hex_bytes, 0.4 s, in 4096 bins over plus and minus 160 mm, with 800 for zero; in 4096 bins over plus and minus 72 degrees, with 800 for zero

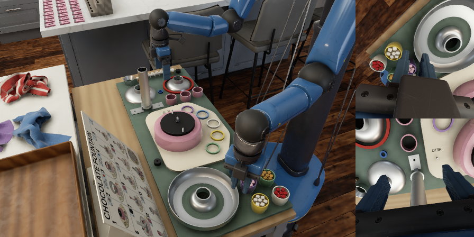R -84 639 1074, 0 100 0, 36 0 -93, 94. L 153 669 500, -1 100 1, -87 -1 49, 22. Base. Camera 835, -2 64 76, 100 3 0

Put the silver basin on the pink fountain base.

8028009D18008008000007FE7F89CB800800800C41800800800
